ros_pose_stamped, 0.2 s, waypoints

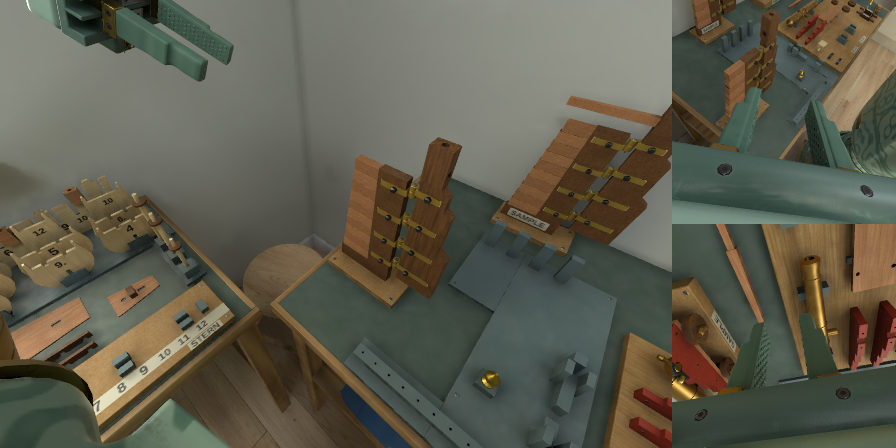R 537 -562 145, 5 20 -98, -97 24 0, 28. L 398 301 398, 24 -84 -49, -96 -28 0, 41. Base. Camera 183 39 481, 62 34 -71, 48 -88 0
right_pose: {position: {x: 0.5370, y: -0.5620, z: 0.1451}, orientation: {x: -0.613, y: 0.783, z: 0.064, w: 0.083}}
right_gripper: {position: 0.0280}
left_pose: {position: {x: 0.3977, y: 0.3013, z: 0.3976}, orientation: {x: 0.691, y: -0.520, z: 0.401, w: 0.303}}
left_gripper: {position: 0.0410}
base: {forward: 0.0000, left: 0.0000, turn_left: 0.000}

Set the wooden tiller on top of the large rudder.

right_pose: {position: {x: 0.5365, y: -0.5619, z: 0.1449}, orientation: {x: -0.613, y: 0.784, z: 0.061, w: 0.083}}
left_pose: {position: {x: 0.3979, y: 0.3012, z: 0.3971}, orientation: {x: 0.686, y: -0.522, z: 0.401, w: 0.309}}
base: {forward: 0.0345, left: -0.0263, turn_left: 0.006}
